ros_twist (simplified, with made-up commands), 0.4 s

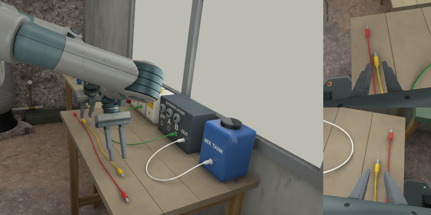R 475 -193 59, 0 -48 -88, -100 0 0, 38. L 469 249 55, -1 47 -88, 100 2 0, 30. Base. Camera 145 -1017 591, 49 80 -34, 87 -49 9

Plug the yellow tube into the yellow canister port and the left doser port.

right_twist: {linear: {x: -0.001, y: -0.033, z: -0.068}, angular: {x: 0.01, y: -0.01, z: 0.03}}
right_gripper: {position: 0.038}
left_twist: {linear: {x: 0.006, y: 0.033, z: -0.060}, angular: {x: 0.00, y: 0.00, z: -0.02}}
left_gripper: {position: 0.030}
cmd_vel: {linear: {x: 0.000, y: 0.000}, angular: {z: 0.000}}
